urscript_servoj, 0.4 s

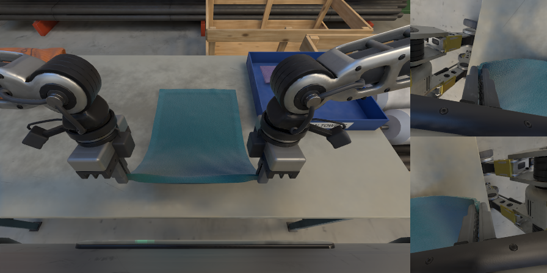R joints 101 40 -113 135 -80 72 -1, 239 -123 983, -24 0 -97, -97 0 24, 4. L joints 96 55 -108 138 -84 80 -9, 239 175 984, -24 -1 -97, 97 0 -24, 4. Torso joints 479. Base. Head 0 57. Camera 110 0 1339, 54 0 -84, 0 -100 0
servoj([1.7690, 0.6934, -1.9729, 2.3497, -1.4020, 1.2594, -0.0125]) # right
rq_move(245) # right
servoj([1.6780, 0.9525, -1.8927, 2.4084, -1.4597, 1.3939, -0.1561]) # left
rq_move(245) # left
set_torso([0.479])
set_base([0.000, 0.000, 0.0000])
set_head([-0.0009, 0.9995])

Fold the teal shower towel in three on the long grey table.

servoj([1.9009, 0.7200, -1.8458, 2.3218, -1.1150, 1.3825, -0.0822]) # right
rq_move(252) # right
servoj([1.8303, 0.9664, -1.7797, 2.3870, -1.1680, 1.5165, -0.1922]) # left
rq_move(250) # left
set_base([0.000, 0.000, -0.0001])
set_head([0.0003, 0.9995])
